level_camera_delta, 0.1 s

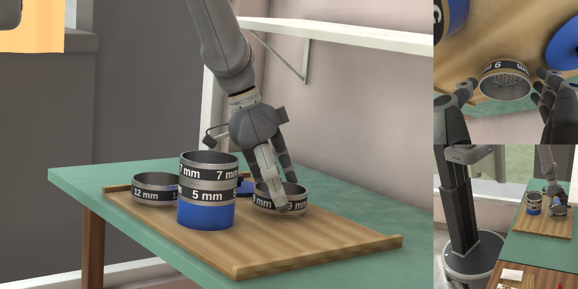R 145 377 1338, 41 91 -1, 3 0 100, 119, tips 0 -72 176, 30 70 178, 0 70 178, -30 70 178. Camera 427, 2 22 98, 100 -7 0

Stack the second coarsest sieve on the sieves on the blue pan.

R500500500500500500479t500515500i500489500m500488500r500489500
